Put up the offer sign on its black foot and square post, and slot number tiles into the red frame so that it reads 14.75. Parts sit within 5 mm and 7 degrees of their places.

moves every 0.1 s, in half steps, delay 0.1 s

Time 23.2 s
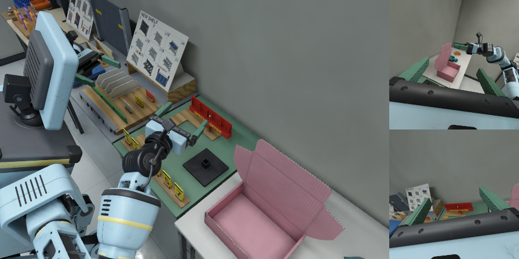C547 R501632385547507588587513453110e456657267 L436626421588507453453499412110e372671504

hold
R500496500 L500496500
R498484499e494480498 L498486499e488476504
R498470499e491460496 L497472498e479458506
R497458498501500498500e489444495 L497460498501500498500e478446504
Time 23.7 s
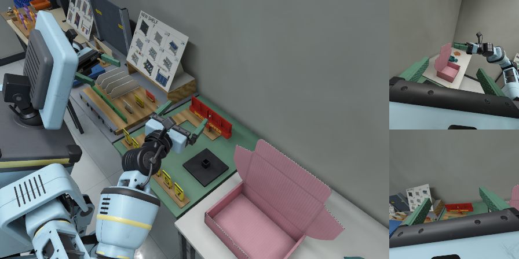C547 R500630385547507588587513453110e456655267 L436624421588507453453499412110e371669505

R498452499e486434496 L498452499e480442501
R498444499e482424498 L500442500e483436501
R500444500e482426498 L500444500e484438499
R500452500e484434499 L498454499e484448499
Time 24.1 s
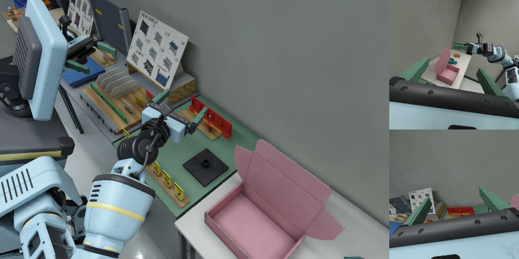C547 R500618385547506588587512453110e452641266 L435612421588507453453500412110e366656505

R500460500e487444498 L498460499e487456498
R498464499e488448497 L500464500e488460499
R498460499501500498500e485442497 L500462500e487458498
R498458499e482434498 L497458501501500498500e485456497
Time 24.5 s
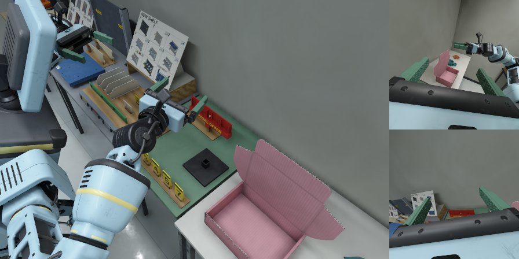C547 R500608385547506588587512453110e448624266 L435602420588507453453500412110e363643505

R498460499e481430499 L497458501e482454498
R501460498e478424500 L498458499e482452498
R501458498e477420502 L500460500e482452495
R500456500e472410506 L500458500e479452496
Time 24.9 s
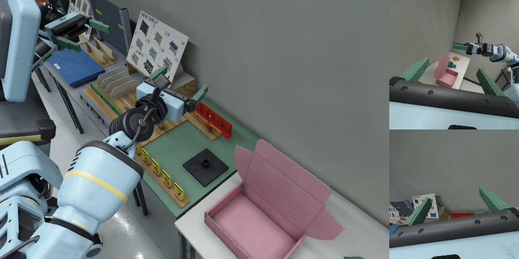C547 R500600384547505588587512453110e445612266 L434594420588507453453501412110e360635504

R502464501e476414508 L502462501e477454494
R503478502499500502500e492438504 L504474505499500502500e474462495
R505492503e503464502 L507488504e476474496
R507504504499500502500 L508502503499500502500
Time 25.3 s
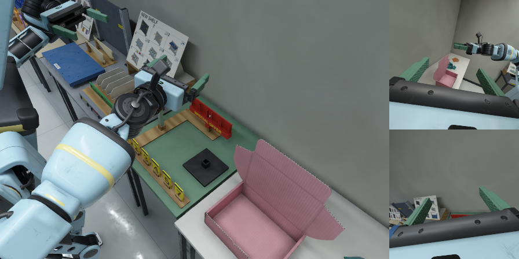C547 R500593385547506588587512453110e441593267 L435586421588507453453500412110e354624503

L505506503
hold
L497492498500500500500
L497496498
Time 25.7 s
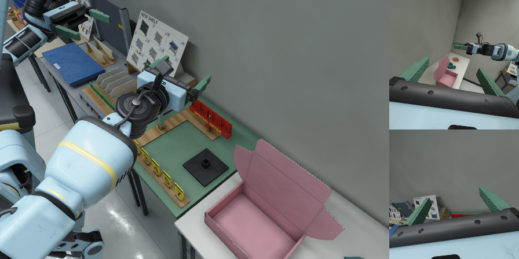C547 R501594385547507588587513453110e441593268 L436587421588508453453499412110e353625503

hold
B502497500
B504493500
B507489500
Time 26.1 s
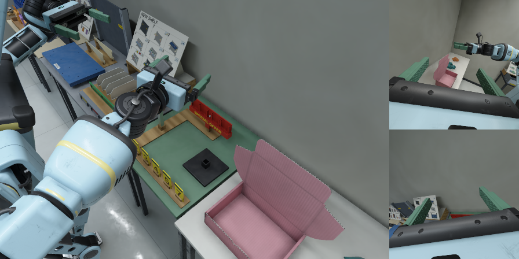C547 R501594385547507588587513453110e442593267 L436587421588508453453499412110e354625503

B509484500
B511480500
B513477499
B516474499
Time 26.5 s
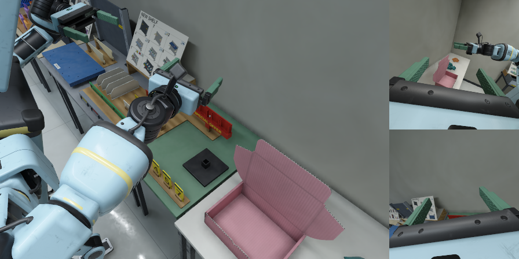C547 R509594381547507588587513453110e449593264 L444587417588508453453499412110e360625500

B517471500
B519468500
B520466499
B521464499
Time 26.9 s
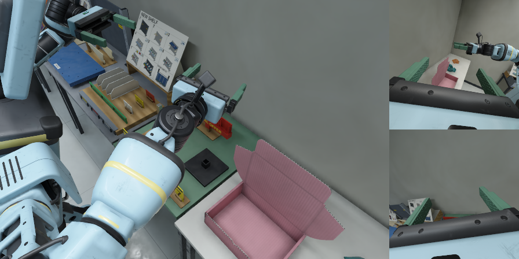C547 R523594375547507588587513453110e462593258 L458587411588508453452499412110e374625494

B521463500
B522462500
B522462499
B522463499
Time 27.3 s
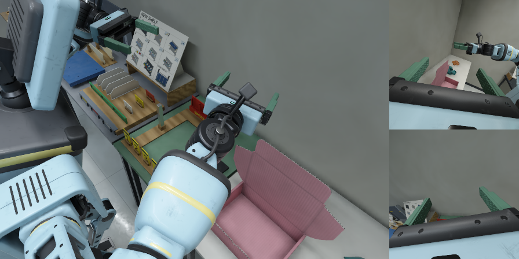C547 R543594366547507588587513453110e483593248 L478587402588508452452499412110e396625484

B521464499
B520465500
B519467500
B518469500
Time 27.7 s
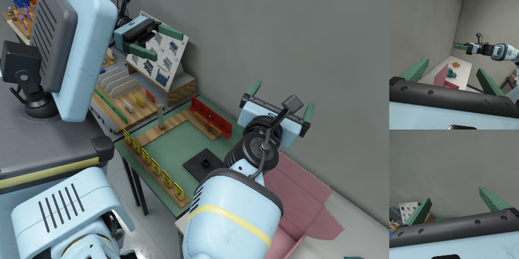C547 R557594359547507588587513452110e495593243 L492587396588508452452499412110e408625479

B517472499
B515475499
B513478500
B511482500
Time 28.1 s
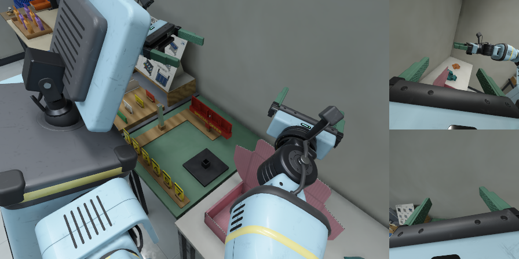C547 R571594353547507588587513452110e511593236 L507587389587508452452499412110e424625472

B508485500
B505490500
B503494500
hold
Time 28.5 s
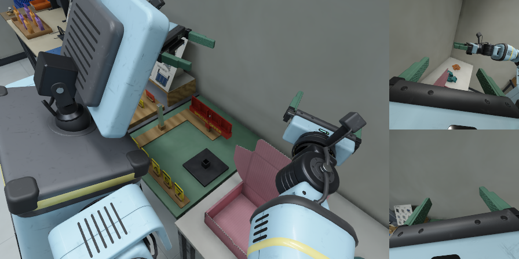C547 R576594350547507588587513452110e515593233 L511587387587508452452499412110e429625469

hold
hold
hold
hold
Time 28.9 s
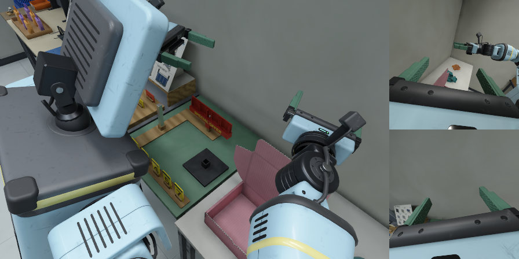C547 R576594351547507588587513452110e516593233 L511587387587508452452499412110e429625469

hold
E507513
E519534
E529554
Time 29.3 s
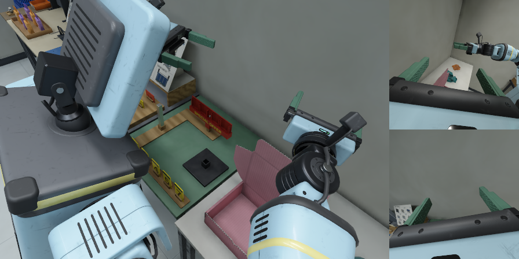C547 R576594350547506588587513452110e516593233 L511587387587508452452499412110e429625469

E530556
E521539
hold
hold
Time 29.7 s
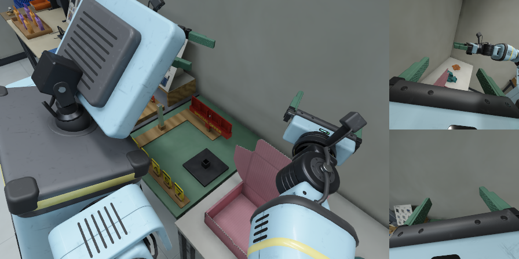C547 R576594350547507588587513452110e516593233 L511587387587508452452499412110e429625469

hold
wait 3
L500508506
L502520515500498497496
L504540532498494493500
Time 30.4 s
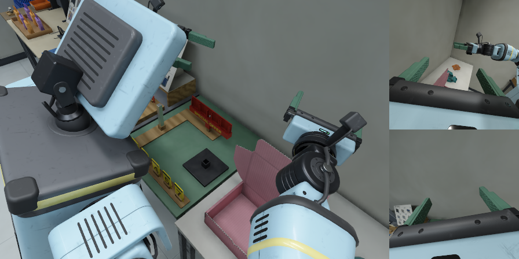C547 R576594350547506588587513452110e516593233 L511588387587508452452499412110e429625469

L503558545498494490496
L500572555498494487500
L494578561498494487496
L489582562498496490500
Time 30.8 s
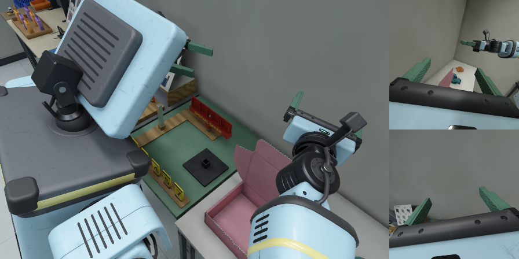C547 R576594351547507588587513452110e516593233 L512602398590500456456501410098e416642474

L483582562498498490496
L479582561501498490500
L474584560502498491496
L470584556504498493500
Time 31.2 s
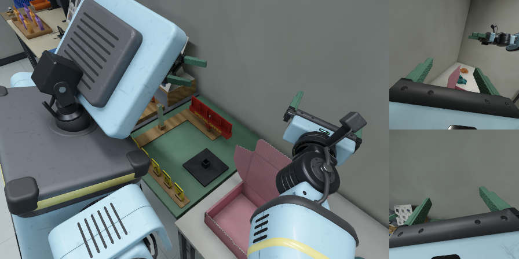C547 R576594350547506588587513452110e516593233 L508617410591493458458503409094e400651474

L467582556505498494495
L463582555505498497500
L460582555507496498496
L456580554508496499500
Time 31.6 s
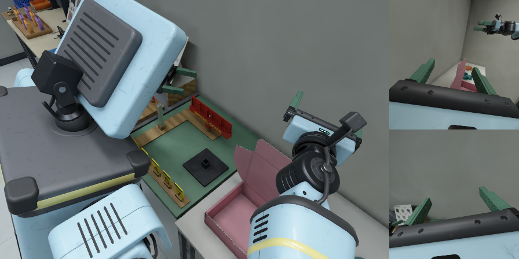C547 R576594350547506588587513452110e516593233 L501636423591491459460509409085e379651472

L454578553508498499495
L450578555510498504500
L447578552512498508494
L442576548512500513500
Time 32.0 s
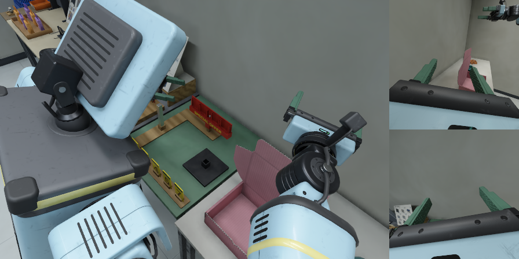C547 R576594350547506588587513452110e516593233 L491653435592494461462515409076e364645469

L440578548514504517495
L437574548516506522500
L437574548518506529500
L441564547518508531500
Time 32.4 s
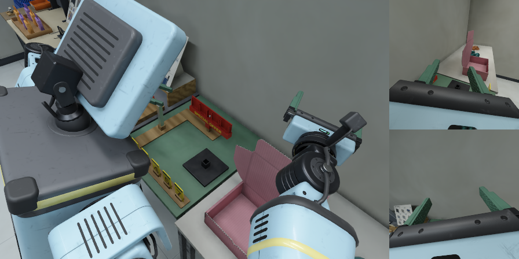C547 R576594350547506588587513452110e516593233 L475672447590512459457520412065e353636463

L448556545518508534500
L454548547518508534500
L461540545518508534500
L468536549518508534500
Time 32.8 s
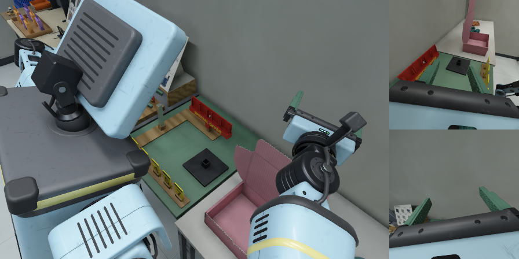C547 R576594350547506588587513452110e516593233 L465683456583535457448520417065e351632462

L474534551518508534500
L479532551517508536500
L485530551517508536500
L495528549517510536500
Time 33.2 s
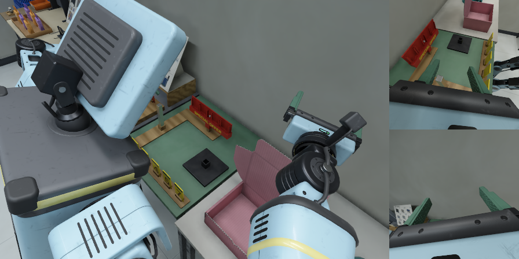C547 R576594350547507588587513452110e516593233 L459690467568560458439516423065e353633463

L502524547514510536500
L509524542512510535500
L511526536511510530500
L513536522507508525500
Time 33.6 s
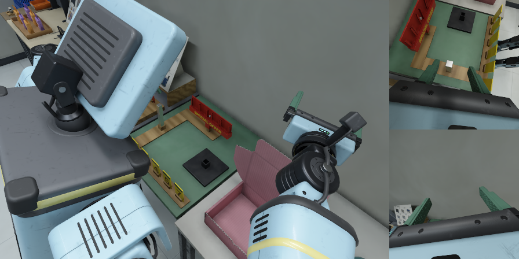C547 R576594350547507588587513452110e516593233 L459696477546580462430507429065e363643468

L512546511507504517500
L509542502503502508500
L504526498
L503514497
